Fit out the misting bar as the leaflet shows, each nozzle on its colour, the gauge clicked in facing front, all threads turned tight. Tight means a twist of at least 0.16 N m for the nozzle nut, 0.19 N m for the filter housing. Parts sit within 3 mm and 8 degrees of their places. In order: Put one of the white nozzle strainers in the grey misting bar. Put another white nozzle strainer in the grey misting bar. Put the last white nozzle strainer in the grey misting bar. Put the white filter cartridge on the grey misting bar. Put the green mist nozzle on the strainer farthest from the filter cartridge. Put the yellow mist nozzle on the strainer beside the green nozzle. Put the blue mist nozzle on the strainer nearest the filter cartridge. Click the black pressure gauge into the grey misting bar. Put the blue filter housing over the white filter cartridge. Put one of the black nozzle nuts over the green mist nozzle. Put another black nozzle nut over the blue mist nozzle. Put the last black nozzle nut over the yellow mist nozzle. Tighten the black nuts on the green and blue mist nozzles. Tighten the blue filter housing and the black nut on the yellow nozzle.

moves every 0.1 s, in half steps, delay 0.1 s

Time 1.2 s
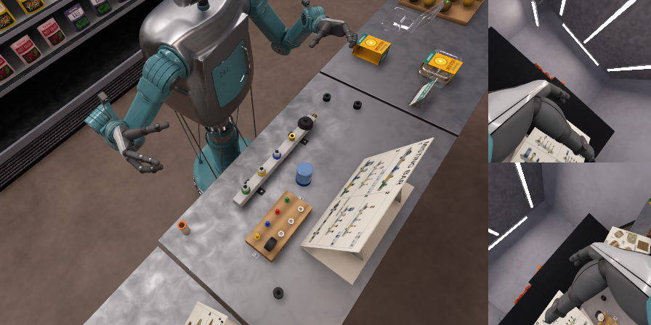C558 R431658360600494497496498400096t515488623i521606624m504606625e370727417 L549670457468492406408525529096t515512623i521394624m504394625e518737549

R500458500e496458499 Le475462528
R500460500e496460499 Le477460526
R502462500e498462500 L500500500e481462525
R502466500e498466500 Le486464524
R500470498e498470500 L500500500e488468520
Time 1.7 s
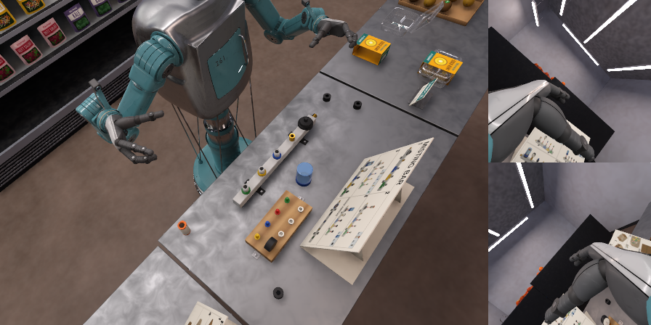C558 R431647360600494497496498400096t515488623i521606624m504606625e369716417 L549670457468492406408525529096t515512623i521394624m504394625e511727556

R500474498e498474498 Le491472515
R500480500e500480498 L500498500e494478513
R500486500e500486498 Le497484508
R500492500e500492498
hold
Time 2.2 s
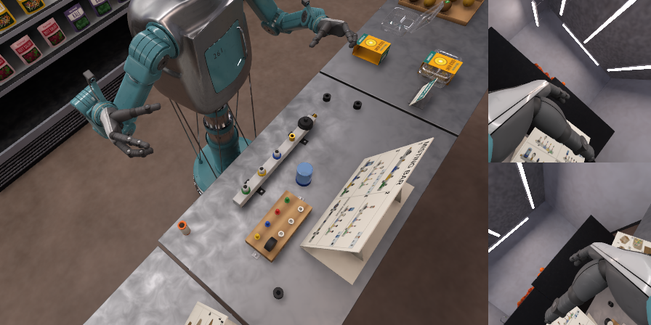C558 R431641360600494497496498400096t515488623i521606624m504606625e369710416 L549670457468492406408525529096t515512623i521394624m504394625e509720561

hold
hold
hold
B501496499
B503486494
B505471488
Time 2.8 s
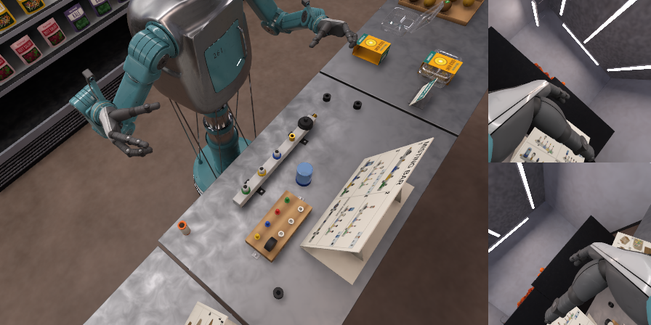C558 R431640359600494496496498400096t515488623i521606624m504606625e369710416 L549670456468492406408525530096t515512623i521394624m504394625e509720560

R497504491 B507458483
B509449480
B510445478
B509446479
B508453481
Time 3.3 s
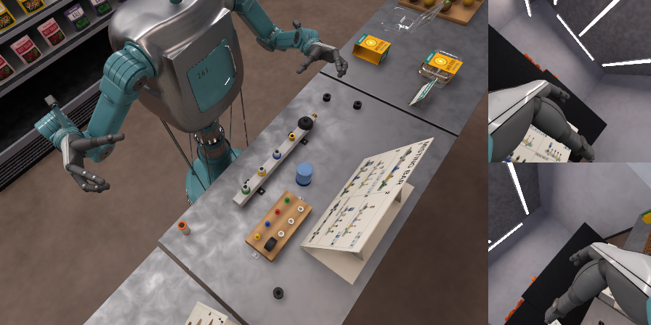C558 R410640336599494489489498401096t515488623i521606624m504606625e354710399 L535670424461493408410525536096t515512623i521394624m504394625e503720534

B506464485
B504478490
B502492496
hold
hold
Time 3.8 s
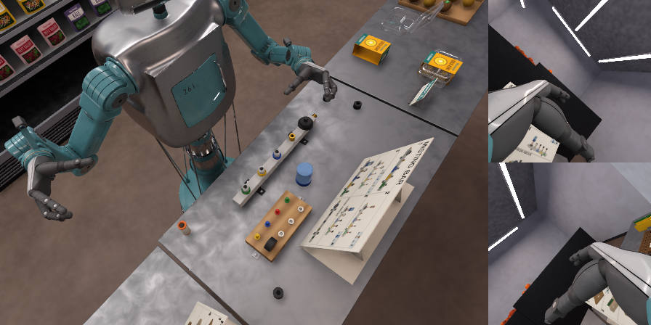C558 R398640324599494485485498401096t515488623i521606624m504606625e342710387 L526670407457493410412525540096t515512623i521394624m504394625e498720514

hold
hold
hold
hold
hold
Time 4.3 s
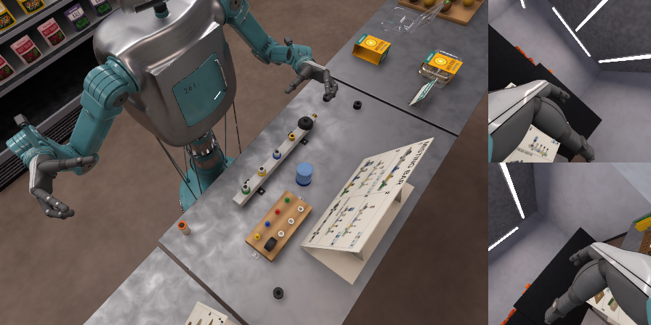C558 R399640325599494485485498401096t515488623i521606624m504606625e343710387 L526670407457493410412525540096t515512623i521394624m504394625e498720515

hold
hold
Li499500500m500508500
Li497500500m500530494
Li495500500m501553474
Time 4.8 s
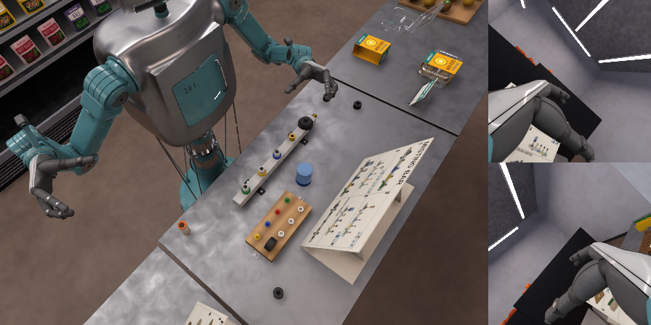C558 R399640324599494485485498401096t515488623i521606624m504606625e343710387 L526670407457493410412525540096t515512623i521394624m504399625e498720515

Li495500500m502551453
Lm501529457
Lm501509476
Lm501501492
hold
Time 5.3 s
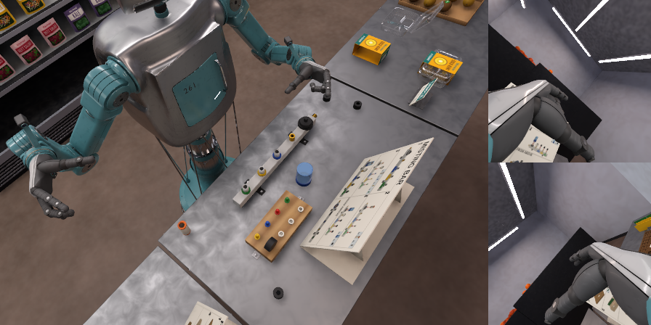C558 R399640324599494485485498401096t515488623i521606624m504606625e343710387 L526670407457493410412525540072t515512623i515395624m506456576e498720515

L500502498t500499501i500506502
L499520486507502497500t500493502i500513502
L497544469516506493500t500488501i500516498
L498566455527510486500t500487501i500512496
L498578445536514480500t500490500i500509489
L497582438543516473500i501510485
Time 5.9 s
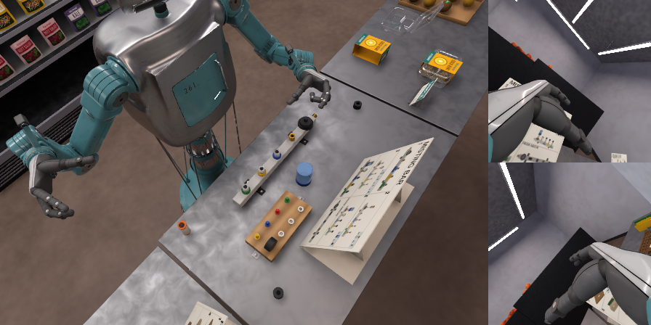C558 R399640324599494485485498401096t515488623i521606624m504606625e343710387 L526679401454505412415525546053t515502626i515412623m506456574e503718514

L497582437548516470500t500498497i501510487
L497580435551518466500t500495493i501510493
L495580434553520463500t501489485i501509498
L495578434552520460500t501489484i501505500
L493578436550520458500t500491488i500503500
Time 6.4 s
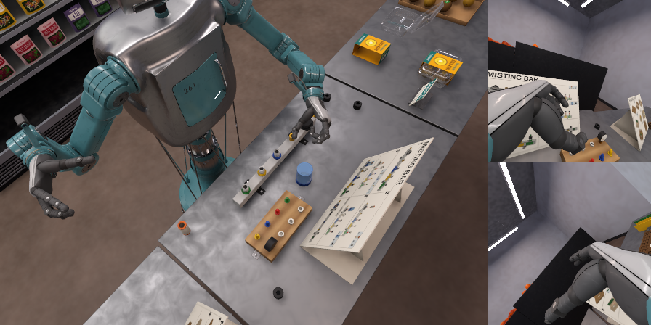C558 R399640324599494485485498401096t515488623i521606624m504606625e343710387 L525703385449554433431521569033t516490618i517428608m506456574e517709500

L491580435548520456500t501491495
L491584435547518454500i500502500
L489586435543518455500t501493498i502510496m500501498
L489588437538518456500t500500499i500501500m500501500
L490590441534516459500t500499500i500501500
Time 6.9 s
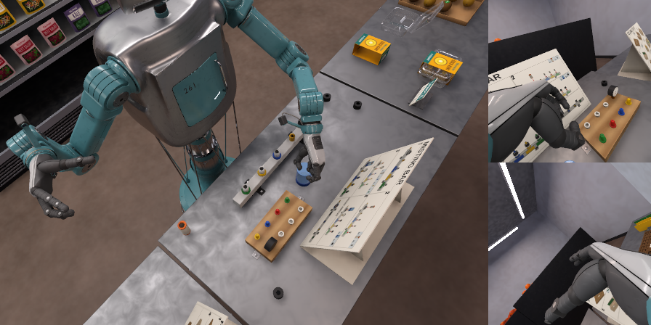C558 R399640324599494485485498401096t515488623i521606624m504606625e343710387 L523727369471592474452510587016t517476606i517434607m506456574e521700474

L489592445529514463500t500499501i499495502m500500501
L492582456522510469500
L493566468512506480500
L497548485506504489500
L499532496e490498488
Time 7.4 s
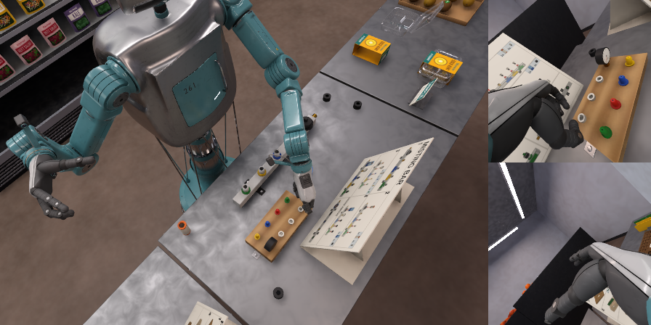C558 R399640324599494485485498401096t515488623i521606624m504606625e343710387 L522749357498600499465500594015t517474607i517432608m507457574e510695453

L498518500e500498498
hold
hold
hold
L500508498
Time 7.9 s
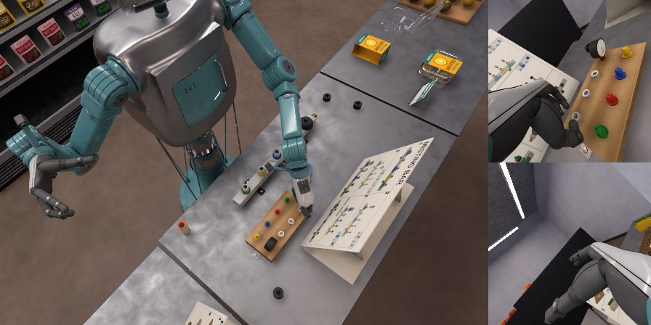C558 R399640324599494485485498401096t515488623i521606624m504606625e343710387 L522754357500600500465500594015t517474607i517432608m507457574e509695451

L500516498498500502500e499496496
L500520498e499496496
L502518498e497496495
L500518498e497496493
L500514498e499496496
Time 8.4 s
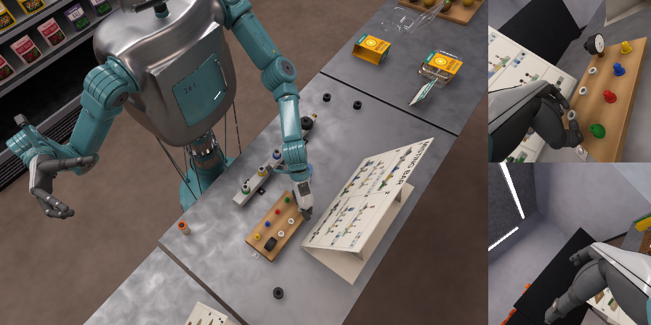C558 R399640324599494485485498401096t515488623i521606624m504606625e343710387 L522758356500600499465500594015t517474607i517432608m507457574e508694450

Le498498498
hold
hold
hold
L500502502
hold
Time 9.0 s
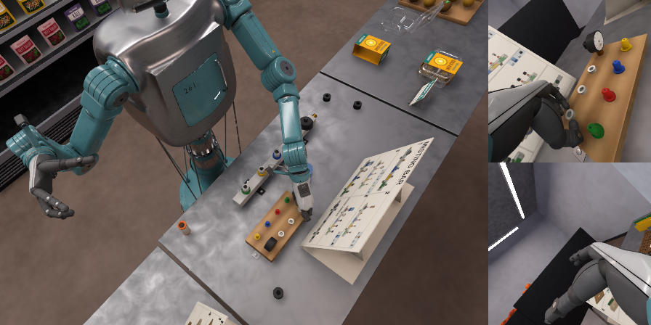C558 R399640324599494485485498401096t515488623i521606624m504606625e343710387 L522759356500600499465501594015t517474607i517432608m507457574e508693449

hold
hold
hold
L502502502
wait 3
Lt501495500i501505500
hold
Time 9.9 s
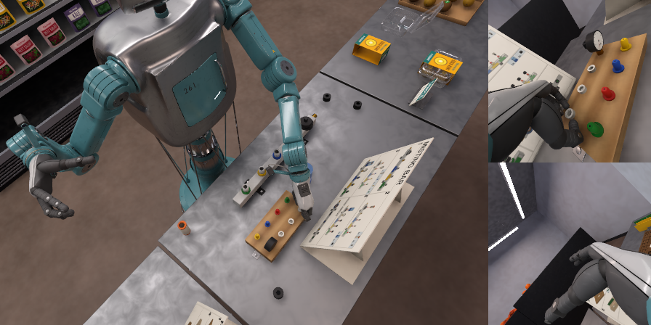C558 R399640324599494485485498401096t515488623i521606624m504606625e343710387 L522760357500600499466501594015t517474607i517432608m507457574e508694450

Li500505500
L500502500t500498500i500505500
hold
Lt500498500i500499500
Lt500501499i500501499
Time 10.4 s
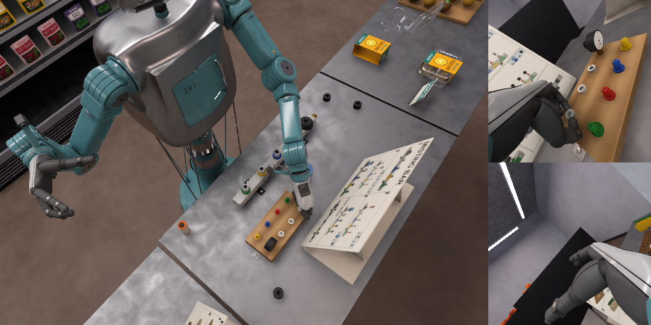C558 R399640324599494485485498401096t515488623i521606624m504606625e343710387 L523760357500600499465501594007t518470607i518438608m507457574e508694450

Lt500499498i501503498m500500497
Lt500499499i501505499
Lt500497499m500500497
Lm500500497
Lt500497499i500505499m500500497
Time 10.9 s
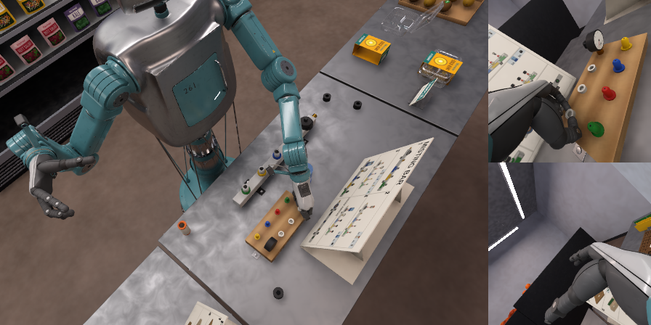C558 R399640324599494485485498401096t515488623i521606624m504606625e343710387 L523760357500600499465501594006t518469606i518439607m507457571e508694450

Lm500500497
L500498500i501505498m500500497e505492497
L500492500m500500497e510488500
L500484500e514488502
L500478500m500500497
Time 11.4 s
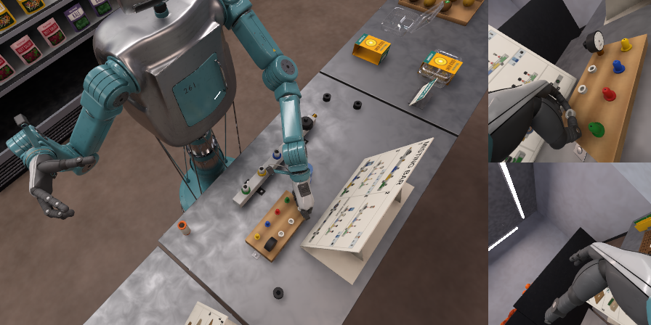C558 R399640324599494485485498401096t515488623i521606624m504606625e343710387 L523759357500600499465500594005t518468606i518439608m507457566e509692450

L500476500
L500476500
L500474502m500499499
L497474506
L495470515500498498500
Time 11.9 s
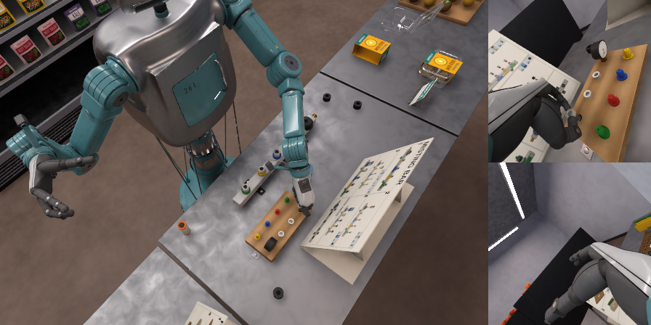C558 R399640324599494485485498401096t515488623i521606624m504606625e343710387 L522752357500600499465501594005t518468606i518439608m507456563e512690451

L491466529
L483462550502496500500
L475458571502494502500
L471458584502494500500
L470464590502494500500e538504574
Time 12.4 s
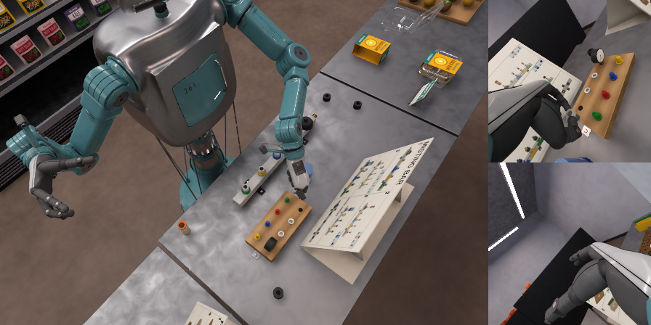C558 R399640324599494485485498401096t515488623i521606624m504606625e343710387 L518742370500600500462501592006t518468606i518439608m507456563e521691462

L469470594502492500500e532502573
L469476596502492500500e526504572
L466484598502492500500e518508570
L466490598502494500500e514510572
L468502590502494500500e506510566
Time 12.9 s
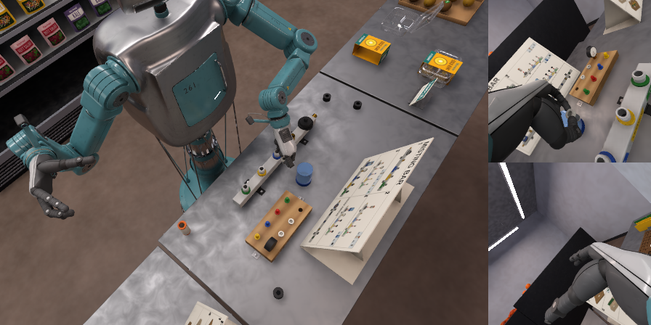C558 R399640324599494485485498401096t515488623i521606624m504606625e343710387 L510735395501600500456501590006t518468606i518439608m507456563e529693482

L475514575
L483522552502498502500
L492524525
L497520508
hold
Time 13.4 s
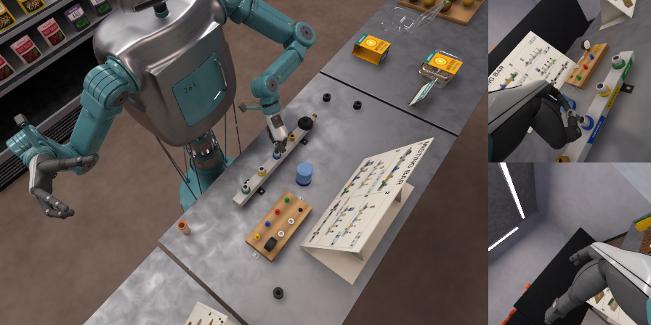C558 R399640325599494485485498401096t515488623i521606624m504606625e343710387 L505739409500600500453500588006t518468606i518439608m507456563e529696495

hold
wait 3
L500498498
hold
hold
hold
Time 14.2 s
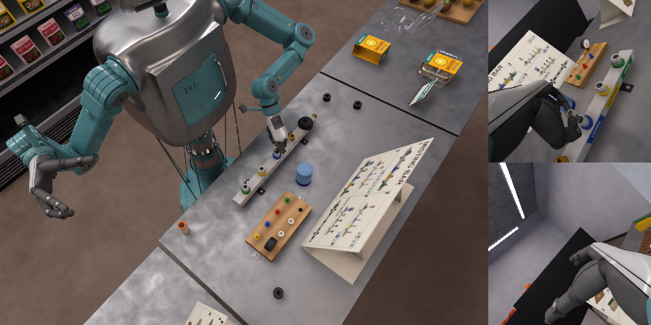C558 R399640324599494485485498401096t515488623i521606624m504606625e343710387 L505740409500600500453500589006t518468606i518439608m507456563e528696495

L500502500498500498500
L500506500497500495500
L500510500497500495500
L500510500
L500510500
L500510500
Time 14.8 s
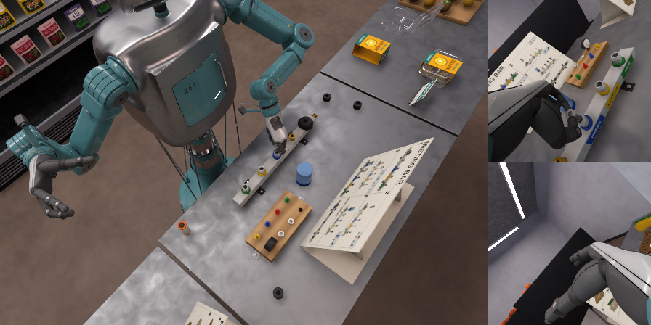C558 R399640324599494485485498401096t515488623i521606624m504606625e343710387 L505741409503600499454503588006t518468606i518439608m507456563e528697496

L500510500
L500510500
L500510500
L500510500
L500510500
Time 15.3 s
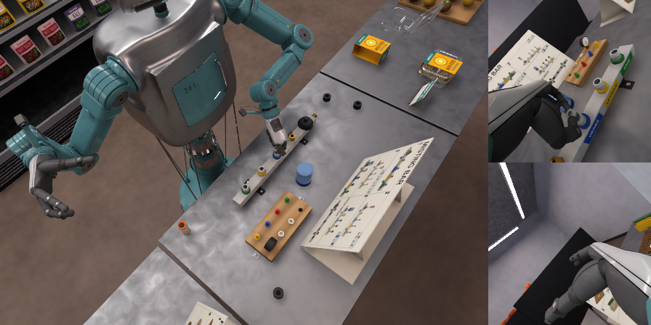C558 R399640324599494485485498401096t515488623i521606624m504606625e343710387 L505744409503600499453503588006t518468606i518439608m507456563e527698497

L500510500
L500510500
L500510500
L500508500
L500506500
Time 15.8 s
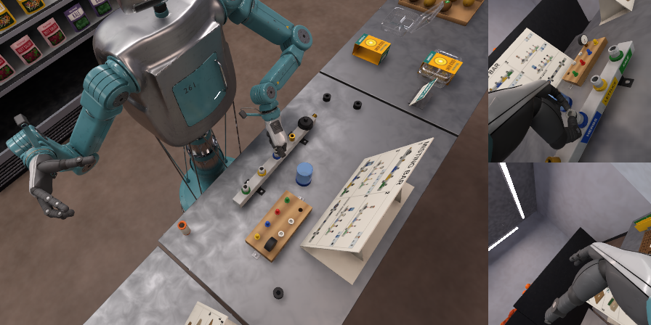C558 R399640324599494485485498401096t515488623i521606624m504606625e343710387 L505747409503600499453503588006t518468606i518439608m507456563e526699497

L500504500
hold
hold
Lt500499500i501506497m500499499
hold
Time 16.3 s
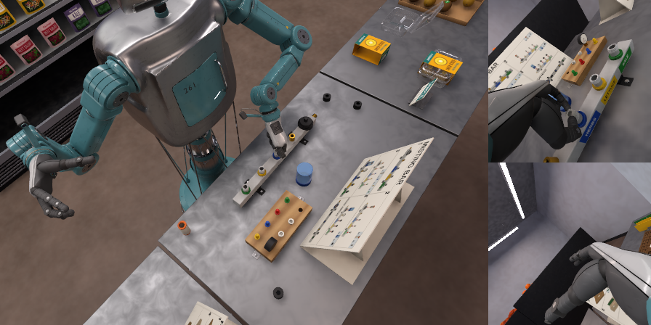C558 R399640324599494485485498401096t515488623i521606624m504606625e343710387 L505748409503600499453503588006t518468606i518439608m507456563e526699497

Li500503499
Lt500500499i500499500m500501501
Lt500501499
Lt500502500i500498500
Lt500502500i500498500
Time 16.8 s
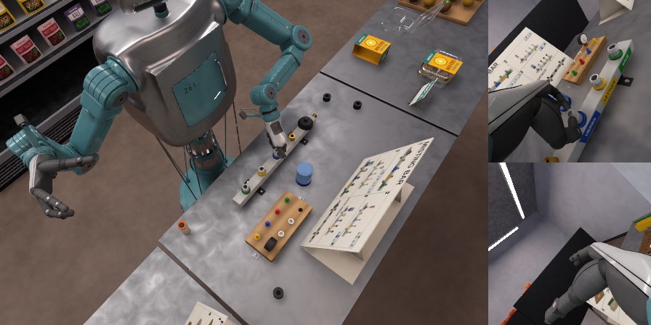C558 R399640324599494485485498401096t515488623i521606624m504606625e343710387 L505748409503600499453503588007t518469606i518437608m507456563e526699497

Lt500503500i500497500
Lt499504500i499495500m500501504
Lm500500506
Lm500500506
Lm500500506
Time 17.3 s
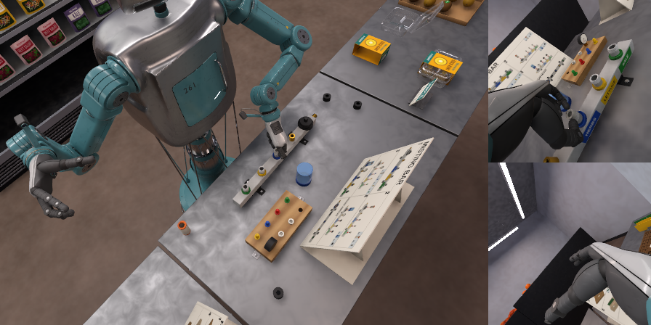C558 R399640324599494485485498401096t515488623i521606624m504606625e343710387 L505748409503600499453503588015t517474606i517432608m507456568e526699497

Ri499500500m500490500 Lm500500505
Ri497500500m500466493
Ri495500500m501445471
Ri495500500m502451457
Rm502474462
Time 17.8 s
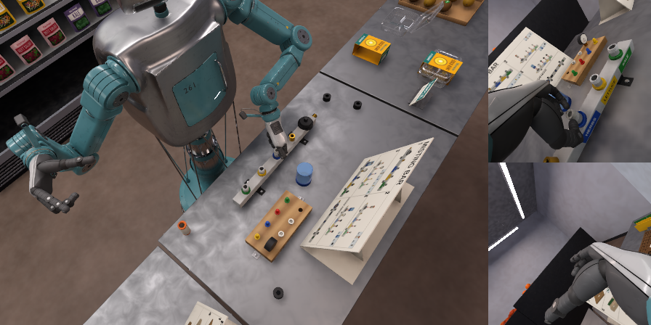C558 R399640324599494485485498401079t515488623i517605624m505559608e343710387 L505748409503600499453503588015t517474606i517432608m507456574e526699497

hold
Rm500498493
Rm500499494
R502502498t500502501i500493502m500500496
R516520489500498500500t500507502i500487502 L498488500
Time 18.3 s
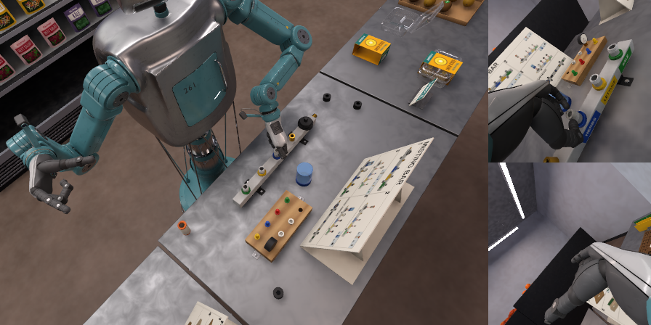C558 R399640324599494485485498401071t515488623i515605624m506543576e343710387 L505748409503600499453503588015t517474606i517432608m507456574e526699497

R535540476502496500500t500512501i500484497 L500474502
R551556462504492503500t500512501i500488495 L509458508500494502500e516482503
R561564454503490505500t500510500i500490488 L521448518497484506500e518476513
R567566453503488507500i501489485 L539444533492470513500
R571562454503486509500t500502497i501490488 L557444547489460518500
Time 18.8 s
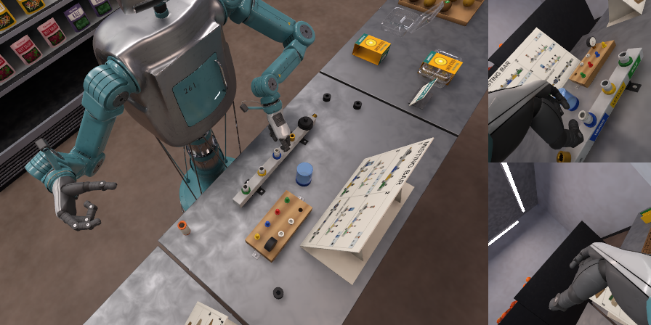C558 R411653316600496492492500400044t515503626i515582617m506544575e347713387 L508738411500600497446503584015t517474606i517432608m507456574e529696498

R574558458500486510500t500505493i501491494 L569450557484452520500
R580558461500486512500t501510485i501492499 L573458560482448519500
R583556468500484514500t501511484i501495500 L569466559483452515500
R586554475499482516500t500510488i500497500 L562470554486462512500e500460571
R588552483497482516500t501509495i500499500 L550474541488472508500
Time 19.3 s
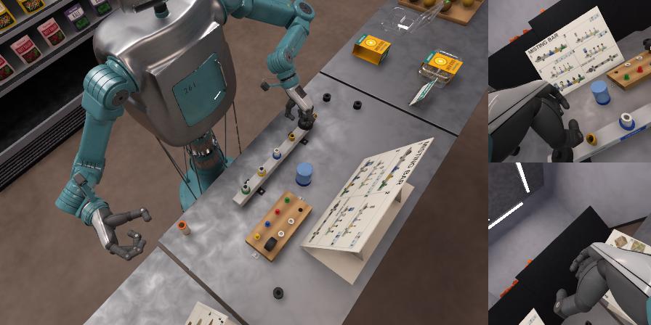C558 R432669307600507506506500400026t516516610i517569608m506544575e352713378 L525726426489597479416502554015t517474606i517432608m507456574e530689518

R591550490495482517500t501507499 L537478529493482505500
R592550498493480519500t500504499i501493498m500500498 L521486518498492502500
R593548504490478521500t499497500i500499500m500500499
R591546512488478520500t500502499i500501500 L500500500
R590546518488478522500t501503500m500500501
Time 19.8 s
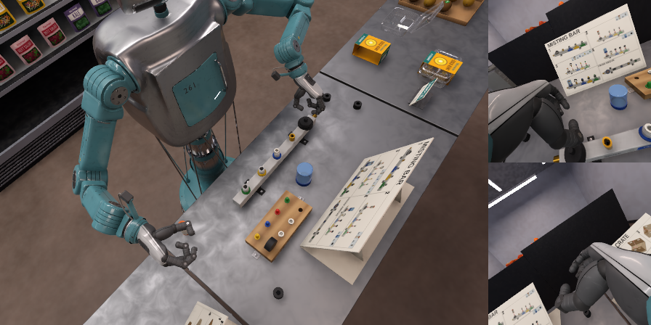C558 R456684306594524524526496403018t516522607i517566607m506544573e359709365 L532722431488596473410501544015t517474606i517432608m507456574e530682527

R589546524486476524500
R588546530484476523500
R585548537481474525500
R582550543479472527500
R577554546475470526500
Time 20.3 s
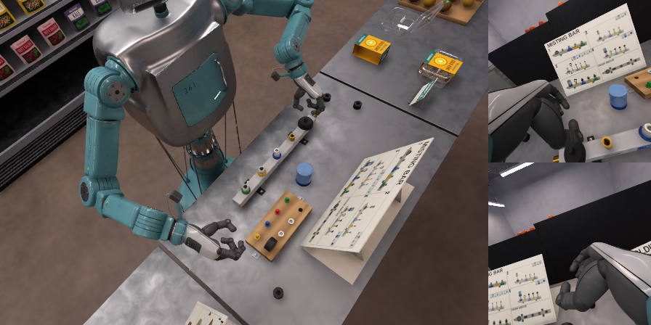C558 R479698315579548539549490413015t517526606i517568607m506544574e371705354 L532722431489596474410501544015t517474606i517432608m507456574e530683527

R572556549473470528500
R566562550468468529500
R562566552466466531500
R552572550462464532500
R545576547458462533500
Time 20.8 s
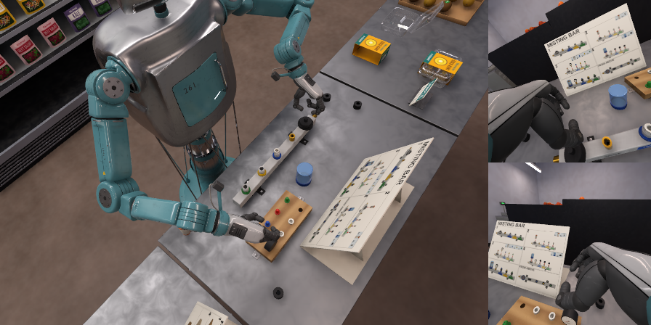C558 R497716329549577540575486436015t517526606i517568607m506544574e387703349 L532722431489596474410501544015t517474606i517432608m507456574e530683527

R536582539458462533500
R529586530458464533500
R521590518456464533500
R517594509456466531500
R512582500465474524500
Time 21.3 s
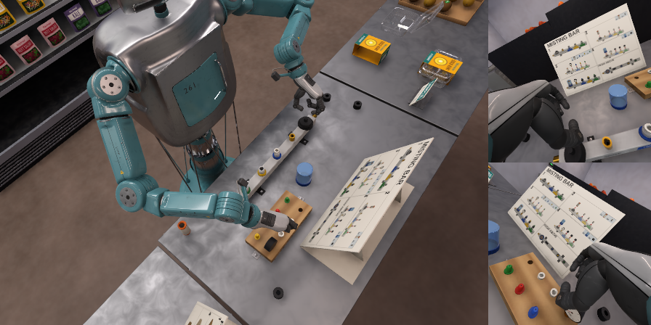C558 R503737335515597518594492468015t517526606i517568607m506544574e403701349 L532722431489596474410501544015t517474606i517432608m507456574e530683527

R509564497477482516500
R505544497488490508500
R500530500
R500516502
hold
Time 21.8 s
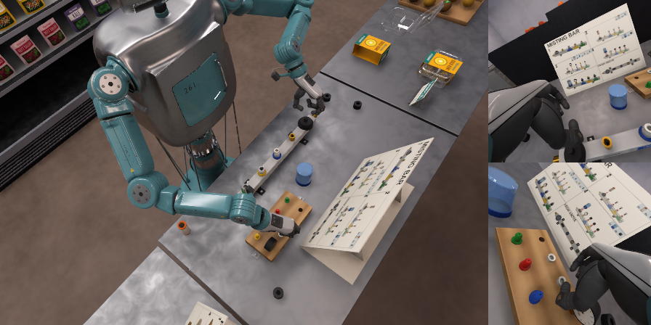C558 R504754335500600500599500483015t517526606i517568607m506544574e410702352 L532722431488596474410501544015t517474606i517432608m507456574e530683527

hold
hold
R500508498
R501516496
R502522498
R502524500
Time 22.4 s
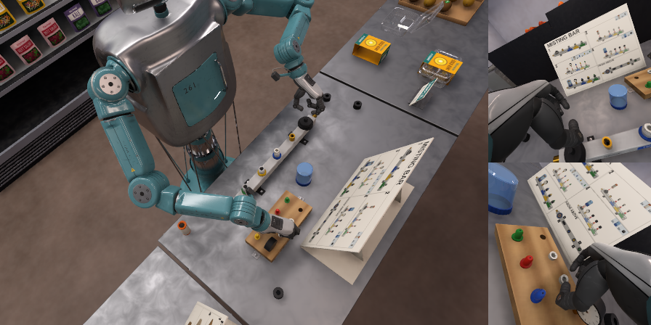C558 R504756334500600500599500483015t517526606i517568607m506544574e410702352 L532722431488596474410501544015t517474606i517432608m507456574e530682527

R500520500
R500514500
R500508500
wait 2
Rt500505500i500496501
hold
